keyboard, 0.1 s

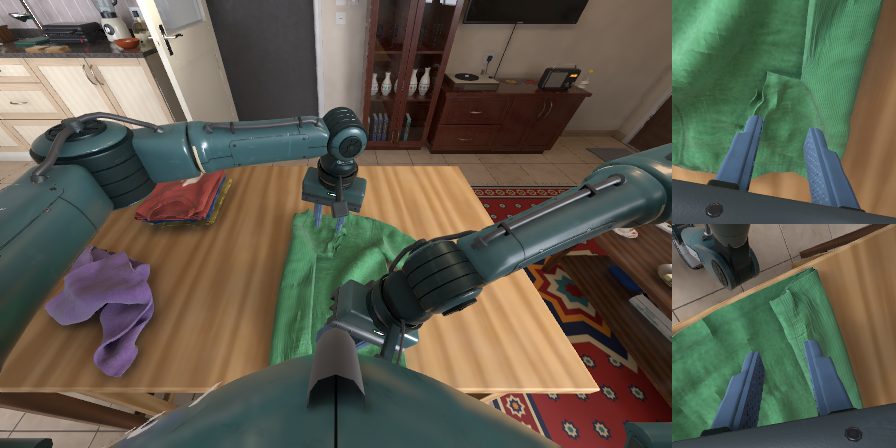R -1 397 142, -53 85 0, -84 -52 14, 33. L -16 374 377, -13 99 9, -98 -14 16, 35. Base. Head 0 45. Camera 1280, 0 71 71, 100 0 0

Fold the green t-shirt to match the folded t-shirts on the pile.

R> d13 r2 w4 e1 l2 z12 L> a5 s4 l1 z11
